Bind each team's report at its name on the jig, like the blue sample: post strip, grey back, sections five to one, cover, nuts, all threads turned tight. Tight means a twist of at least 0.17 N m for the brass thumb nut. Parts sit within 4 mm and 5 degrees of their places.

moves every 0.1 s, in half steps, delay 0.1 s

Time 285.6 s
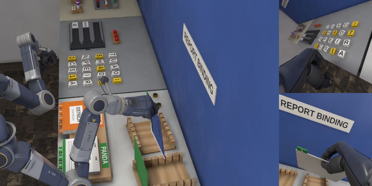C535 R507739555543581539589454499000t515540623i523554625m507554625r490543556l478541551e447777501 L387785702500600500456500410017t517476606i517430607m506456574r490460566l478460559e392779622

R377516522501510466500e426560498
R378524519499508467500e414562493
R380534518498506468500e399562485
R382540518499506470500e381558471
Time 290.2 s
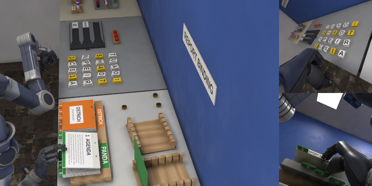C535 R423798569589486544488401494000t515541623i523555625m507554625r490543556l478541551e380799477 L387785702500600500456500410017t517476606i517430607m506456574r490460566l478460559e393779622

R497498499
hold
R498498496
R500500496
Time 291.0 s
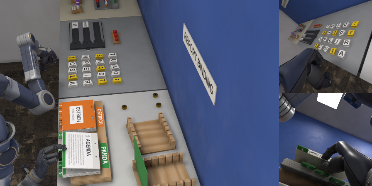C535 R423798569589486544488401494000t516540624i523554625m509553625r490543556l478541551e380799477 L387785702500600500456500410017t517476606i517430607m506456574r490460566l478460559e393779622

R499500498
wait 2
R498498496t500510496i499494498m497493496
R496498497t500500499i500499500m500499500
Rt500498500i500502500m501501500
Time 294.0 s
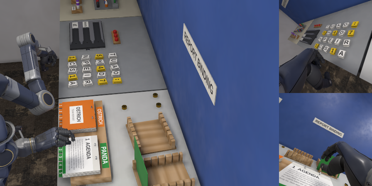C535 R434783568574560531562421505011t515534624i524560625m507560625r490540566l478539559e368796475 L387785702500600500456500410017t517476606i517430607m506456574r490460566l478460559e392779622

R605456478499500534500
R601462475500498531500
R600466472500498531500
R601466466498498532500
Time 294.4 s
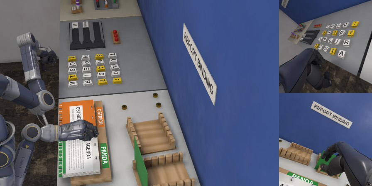C535 R456774564556577531580440506011t515534624i524560625m507560625r490540566l478539559e388802488 L388785702500600500456500410017t517476606i517430607m506456574r490460566l478460559e392779622

R605466460499496534500
R608470456500494536500
R608474452500490536500
R603482447500488538500
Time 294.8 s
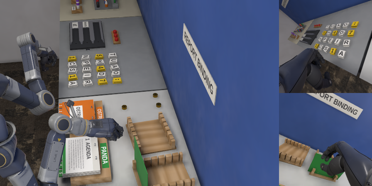C535 R479768556533589531592462509011t515534624i524560625m507560625r490540566l478539559e421795493 L388785702500600500456500410017t517476606i517430607m506456574r490460566l478460559e392779622

R596496446501486539500
R578510455502484537500
R546522471501484530500
R520522486502488521500e518486487
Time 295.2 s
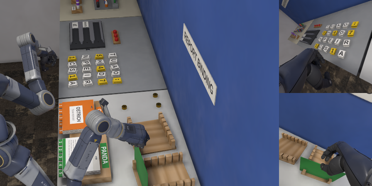C535 R499768545503594533598490519011t515534624i524560625m507560625r490540566l478539559e439785490 L388785702500600500456500410017t517476606i517430607m506456574r490460566l478460559e392779622

R505512496
R499502498
hold
hold
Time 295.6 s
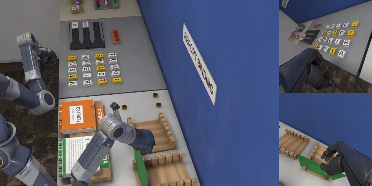C535 R502771543492594533597500524011t515534624i524560625m507560625r490540566l478539559e441783488 L388785702500600500456500410017t517476606i517430607m506456574r490460566l478460559e392779622

hold
hold
R496500500
hold
hold
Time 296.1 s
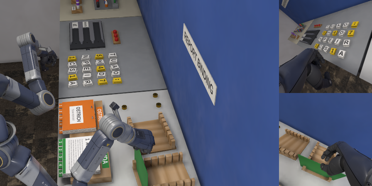C535 R501771543493594533597499524011t515534624i524560625m507560625r490540566l478539559e441783488 L388785702500600500456500410017t517476606i517430607m506456574r490460566l478460559e393779622

hold
R500514500
R500528500501498502500
R499534498
R499532498
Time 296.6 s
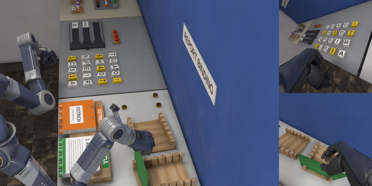C535 R501774544492594533597500524011t515534624i524560625m507560625r490540566l478539559e439784488 L388785702500600500456500410017t517476606i517430607m506456574r490460566l478460559e392779622

R498528496
R498522496
R499516498
R499508498
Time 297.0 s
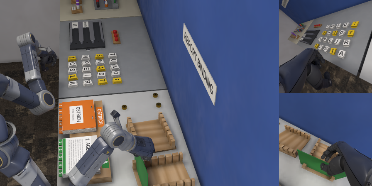C535 R501780544491594533597500525011t515534624i524560625m507560625r490540566l478539559e435788488 L388785702500600500456500410017t517476606i517430607m506456574r490460566l478460559e393779622

hold
R497500499
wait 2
Rt500504500i500496500m500496500
Ri500495500
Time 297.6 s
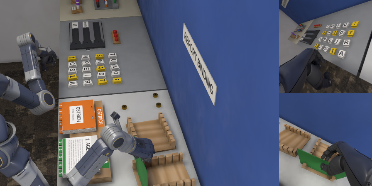C535 R501782544492594533597500525011t515534624i524560625m507560625r490540566l478539559e434788488 L388785702500600500456500410017t517476606i517430607m506456574r490460566l478460559e393779622

Rt500504500i500494500m500496500
Rt500504500i500494500m500495500
Rt500504500i500495500
Rt500502500i500497499m500495500
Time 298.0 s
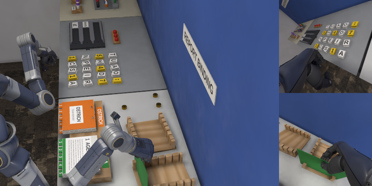C535 R501782544492594533597500525002t515538624i524554626m507555625r490540566l478539559e434788488 L388785702500600500456500410017t517476606i517430607m506456574r490460566l478460559e392779622

Rt501504498i499497498m499499499
Rt501510496i498495498m499498498r500500497l501501498
Rt502515494i498494497m499496497
R499498498t502513495r500500497l501501497
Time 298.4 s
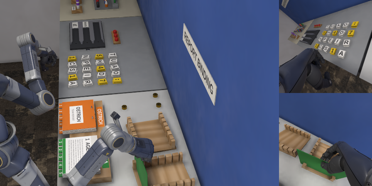C535 R501782544491594533597500525000t515539624i524553625m506553625r490540565l478539559e434788488 L388785702500600500456500410017t517476606i517430607m506456574r490460566l478460559e392779622

Ri498493498r500500497
Rt501512496i498493498r500500497l500500498
R497496499r500500497l500500498
R497492499r500500497l500500498
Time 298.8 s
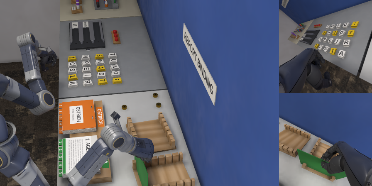C535 R502782544492594533597500525000t515540624i523553626m506553625r490540562l479540556e434788488 L388785702500600500456500410017t517476606i517430607m506456574r490460566l478460559e393779622

R499486498
R498476496r500501497l500501498
R496466497
R497452499
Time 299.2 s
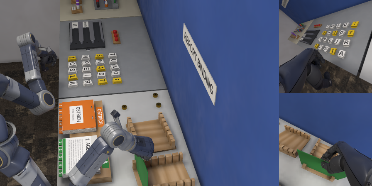C535 R501779544492594533597500524000t515540624i523553626m506553625r490540559l479540553e436787488 L388785702500600500456500410017t517476606i517430607m506456574r490460566l478460559e392779622

R499442498r500501499l500501498
R499434498
R497432499501500497500
R493448499501498479500i499493497r499501499
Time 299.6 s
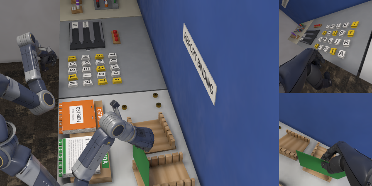C535 R501767544492594533597500525000t514540624i523552626m506553625r490542557l478542551e443781489 L388785702500600500456500410017t517476606i517430607m506456574r490460566l478460559e392779622

R485470501502498459500
R475484503503498447500e442552481
R467490505502496441500
R458496509504494440500
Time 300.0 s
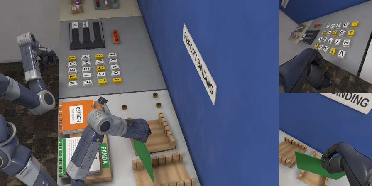C535 R500759544516593535593475525000t514540624i524552625m506554625r490542556l478542551e439784488 L388785702500600500456500410017t517476606i517430607m506456574r490460566l478460559e392779622

R449500514507494441500
R444506514507494446500
R441510515504494449500
R439514516506494453500
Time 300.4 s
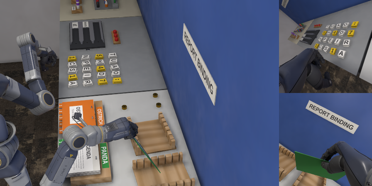C535 R491758547552576539572437528000t514540624i524552625m506554625r490542556l478542551e412799488 L388785702500600500456500410017t517476606i517430607m506456574r490460566l478460559e392779622

R436516520508494456500
R442516517508496461500
R451514513505496469500
R458516509504496476500
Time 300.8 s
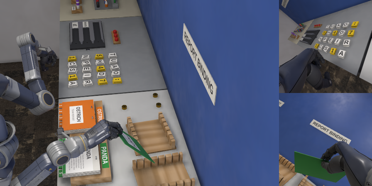C535 R478761552572554544547416527000t514540624i524552625m506554625r490542556l478542551e373800493 L387785702500600500456500410017t517476606i517430607m506456574r490460566l478460559e392779622

R460516509505498478500
R461516508505498478500
R461516508503498479500
R460514509504498480500
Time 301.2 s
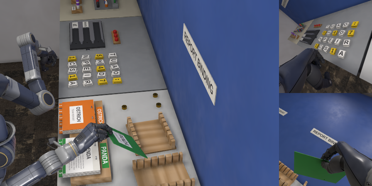C535 R470764554579539547531408525000t514540624i524552625m506554625r490542556l478542551e361795483 L388785702500600499456500410017t517476606i517430607m506456574r490460566l478460559e393779622

R444520514506496475500
R422530522508494465500
R405540529509494460500t501511496m500494497r500501500e519486442
R399544529510494462500
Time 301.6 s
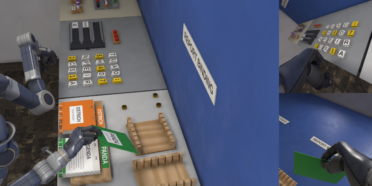C535 R458768558584521550511403522000t514540624i524552625m506554625r490542556l478542551e362791467 L388785702500600500456500410017t517476606i517430607m506456574r490460566l478460559e393779622

R396546528512494465500
R396548528515496471500
R402552528518498478500
R410558526521502488500
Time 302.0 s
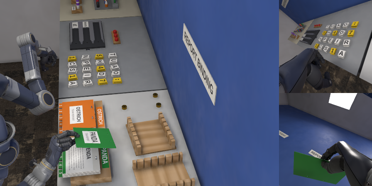C535 R436778564584495554485402514000t514540624i524552625m507554625r490543556l478542551e366791463 L388785702500600500456500410017t517476606i517430607m506456574r490460566l478460559e393779622

R439556521521504501500
R473544513517506512500
R495528507511506513500
R499510503505502506500
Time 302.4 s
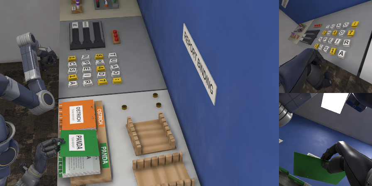C535 R422789568586487549484401500000t514540624i524552625m507554625r490543556l478542551e371796470 L387785702500600500456500410017t517476606i517430607m506456574r490460566l478460559e393779622

hold
R498498496
hold
R499500498503500501500
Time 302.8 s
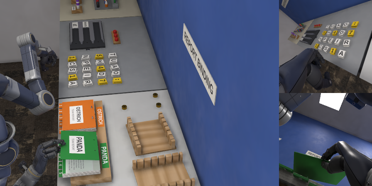C535 R423791568587488548487401498000t514540624i524552625m507554625r490543556l478542551e372796472 L388785702500600500456500410017t517476606i517430607m506456574r490460566l478460559e393779622

R500504500509502505500
R501506502514502506500
R499508503514502506500
R498508501513500505500
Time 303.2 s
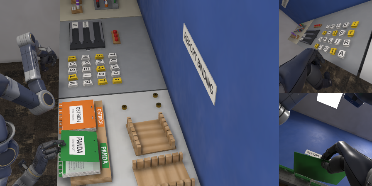C535 R423792569588488547490401492000t514540624i524552625m507554625r490543556l478542551e374798474 L387785702500600500456500410017t517476606i517430607m506456574r490460566l478460559e393779622

R500508500513500505500
R500504500511502504500
hold
hold
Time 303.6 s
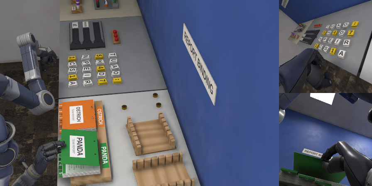C535 R423793569588487545494402483000t514540624i524552625m507554625r490543556l478542551e378799478 L388785702500600500456500410017t517476606i517430607m506456574r490460566l478460559e393779622

hold
hold
hold
R500500496
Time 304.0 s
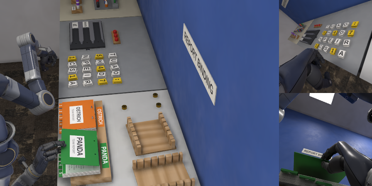C535 R423793569588487545494402483000t514540624i524552625m507554625r490543556l478542551e378799478 L387785702500600500456500410017t517476606i517430607m506456574r490460566l478460559e393779622

hold
Rt502511496m499493496
hold
hold
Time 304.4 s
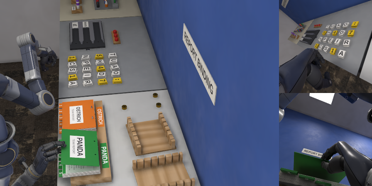C535 R423793569588487545494402483000t515540624i524552626m507553625r490543556l478542551e378799478 L388785702500600500456500410017t517476606i517430607m506456574r490460566l478460559e393779622

R499504498500498500500
R499508498
R499508498500498500500
R499506498
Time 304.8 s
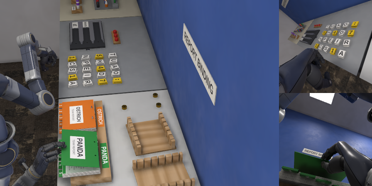C535 R423795569588487546494402483000t515540624i524552626m507553625r490543556l478542551e378799478 L388785702500600500456500410017t517476606i517430607m506456574r490460566l478460559e393779622

R498508496
R498508496
R500506496
R500506496
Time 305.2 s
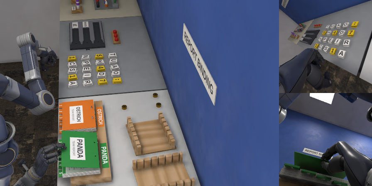C535 R423796569588487546494402483000t515540624i524552625m507553625r490543556l478542551e379800478 L388785702500600500456500410017t517476606i517430607m506456574r490460566l478460559e393779622

R499506498
R499504503
R498502501
R498502496
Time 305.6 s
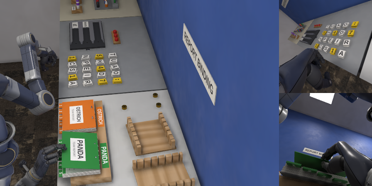C535 R423798570588487546494402483000t515540624i524552626m507553625r490543556l478542551e380800479 L388785702500600500456500410017t517476606i517430607m506456574r490460566l478460559e393779622

hold
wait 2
Lt500501501i500499502m500500501
Lt501506509i500492511m499499512
Lt502519517i501478517m499491532
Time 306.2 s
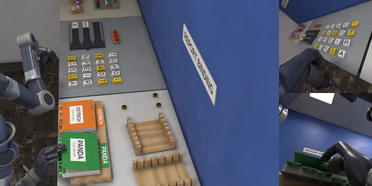C535 R423798569588487546494402483000t515540624i524552626m507553625r490543556l478542551e380800479 L388785702500600500456500410017t517476606i517430608m506456574r490460566l478460559e393779622

Lt499529516i504469514m499462547
Lt498530508i506474506m501441538
Lt498518501i505486500m501454520
Lt498509499i504496499m501471503
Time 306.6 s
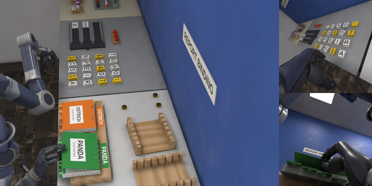C535 R423798569588487546494402483000t515540624i524552626m507553625r490543556l478542551e380800479 L388785702500600500456500410077t517503625i520398625m505425622r490460566l478460559e393779622

Lm500488499
hold
Lm500496500
Rt501505498i499497498m499497498
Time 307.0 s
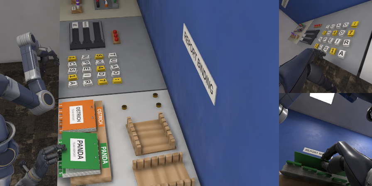C535 R423798569588487546494402483000t515540624i524552626m507553625r490543556l478542551e380800479 L388785702500600500456500410096t515512623i524395624m506395625r490460566l478460559e393779622

R496500497t500499500i500499500m500499500
Rt500499500i500502500m500502500
Rt500498500i500503500m501503500
Rt500497500i500504500m500504500
Rt500497500i500504500m500504500
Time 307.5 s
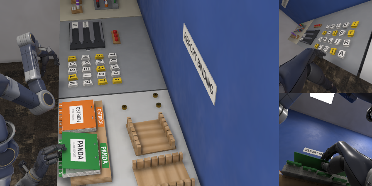C535 R422798569588487546494402483002t514537624i524554625m507555625r490543556l478542551e380800479 L388785702500600500456500410096t515512623i524395624m506393625r490460566l478460559e393779622

hold
hold
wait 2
R496498497
R494498496
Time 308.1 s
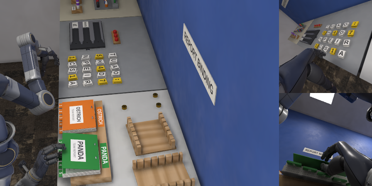C535 R422798569588487546494402483009t514534624i524558625m507559625r490543556l478542551e380800479 L388785702500600500456500410096t515512623i524395624m506393625r490460566l478460559e393779622

R489500496
R484504494
R478506495
R471504494
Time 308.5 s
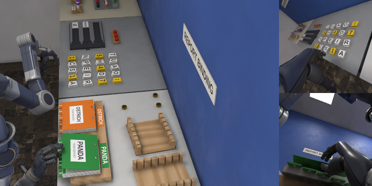C535 R420798569588487546494402483009t514534624i524558625m507559625r490543556l478542551e380800479 L388785702500600500456500410096t515512623i524395624m506393625r490460566l478460559e393779622

R465502492
R457502490i500501500
R465488488499494503500i500502500m500501500r500500503l500499501
R487468486499484507500t501500500r500497506l501498506
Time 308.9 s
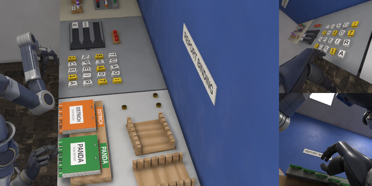C535 R413799568588487546494402483009t514534624i524558625m507559625r490543556l478542551e380800479 L388785702500600500456500410096t515512623i524395624m506393625r490460566l478460559e393779622

R526458481494480514500r500499504l500498504
R575462475485482520500r500497504l501498504
R605468469481486525500r500498503l500499504e463458429
R614470465478490528500t500499500r500498503
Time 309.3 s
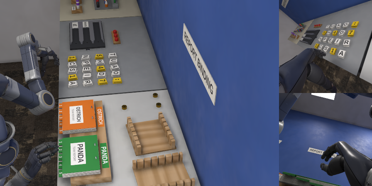C535 R418792565582499557506401489011t515534624i524560625m507560625r490541561l478539555e370793466 L387785702500600500456500410096t515512623i524395624m506393625r490460566l478460559e393779622

R611470459476494532500r500500502l500501503
R606470453474496533500r500500502l501500501
R599470447474498533500r500501501l501500501
R591468445475500535500r500501501
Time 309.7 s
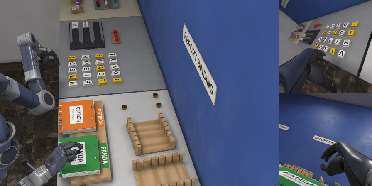C535 R443787557576528559529405508012t515533624i524560625m507560625r490539565l478539559e363785455 L388785702500600500456500410096t515512623i524395624m506393625r490460566l478460559e393779622

R580468445476500532500r500501501
R564468449478500528500
R554468451479502526500
R548468452481502525500
